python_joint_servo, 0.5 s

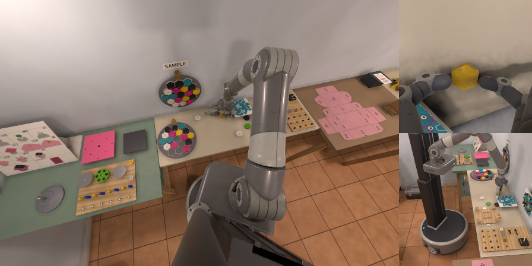R joints -13 55 7 96 -17 35 -76, 596 193 12, 0 3 -100, -3 100 3, 42, tips 0 -34 158, 30 122 160, 0 31 161, -30 125 157. Torso joints 830. Base. Head 19 64. Camera -1 177 878, 41 14 -90, 32 -95 0
arm.servo_j([-0.235, 0.951, 0.126, 1.672, -0.302, 0.605, -1.320])
arm.gripper.move(0.042)
arm.move_thumb(0.000, -0.034, 0.158)
arm.move_index(0.030, 0.122, 0.160)
arm.move_middle(0.000, 0.031, 0.161)
arm.move_ring(-0.030, 0.125, 0.157)
torso.move(0.830)
base.move(0.000, 0.000, 0.000)
head.move(0.327, 1.121)

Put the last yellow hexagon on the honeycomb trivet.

arm.servo_j([-0.234, 0.951, 0.126, 1.673, -0.300, 0.601, -1.320])
arm.gripper.move(0.021)
arm.move_thumb(0.000, -0.031, 0.157)
arm.move_index(0.030, 0.122, 0.159)
arm.move_middle(0.000, 0.024, 0.159)
arm.move_ring(-0.030, 0.122, 0.159)
head.move(0.325, 1.120)
